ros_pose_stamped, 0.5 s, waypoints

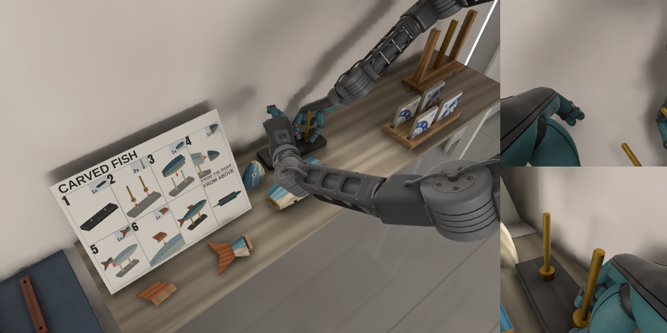R 540 -190 841, 11 40 -91, 97 -26 0, 25, tips 15 27 125, 24 67 126, 6 66 126, -10 40 66. L 628 -50 977, 25 -67 -70, -24 66 -71, 96, tips 15 12 123, 24 -106 124, 6 -106 125, -10 -40 66. Base. Camera 588 732 1716, 9 -66 -75, -99 -14 0
right_pose: {position: {x: 0.5395, y: -0.1904, z: 0.8409}, orientation: {x: -0.775, y: -0.597, z: -0.168, w: 0.126}}
right_gripper: {position: 0.0249}
right_thumb: {thumb_x: 0.0153, thumb_y: 0.0266, thumb_z: 0.1246}
right_index: {index_x: 0.0235, index_y: 0.0670, index_z: 0.1257}
right_middle: {middle_x: 0.0060, middle_y: 0.0660, middle_z: 0.1255}
right_ring: {ring_x: -0.0100, ring_y: 0.0403, ring_z: 0.0657}
left_pose: {position: {x: 0.6278, y: -0.0497, z: 0.9767}, orientation: {x: -0.163, y: 0.908, z: -0.379, w: 0.069}}
left_gripper: {position: 0.0960}
left_thumb: {thumb_x: 0.0154, thumb_y: 0.0123, thumb_z: 0.1229}
left_index: {index_x: 0.0238, index_y: -0.1057, index_z: 0.1243}
left_middle: {middle_x: 0.0062, middle_y: -0.1064, middle_z: 0.1250}
left_ring: {ring_x: -0.0101, ring_y: -0.0400, ring_z: 0.0658}
base: {forward: 0.0000, left: 0.0000, turn_left: 0.000}

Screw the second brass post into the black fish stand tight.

right_pose: {position: {x: 0.5383, y: -0.1909, z: 0.8417}, orientation: {x: -0.908, y: -0.359, z: -0.200, w: 0.077}}
right_gripper: {position: 0.0025}
right_thumb: {thumb_x: 0.0168, thumb_y: 0.0489, thumb_z: 0.1171}
right_index: {index_x: 0.0225, index_y: 0.0542, index_z: 0.1220}
right_middle: {middle_x: 0.0060, middle_y: 0.0560, middle_z: 0.1215}
right_ring: {ring_x: -0.0100, ring_y: 0.0403, ring_z: 0.0628}
left_pose: {position: {x: 0.6280, y: -0.0489, z: 0.9763}, orientation: {x: -0.163, y: 0.909, z: -0.378, w: 0.069}}
left_thumb: {thumb_x: 0.0153, thumb_y: 0.0124, thumb_z: 0.1229}
left_index: {index_x: 0.0238, index_y: -0.1058, index_z: 0.1245}
left_middle: {middle_x: 0.0062, middle_y: -0.1066, middle_z: 0.1250}
left_ring: {ring_x: -0.0100, ring_y: -0.0400, ring_z: 0.0659}
base: {forward: 0.0001, left: 0.0000, turn_left: 0.000}
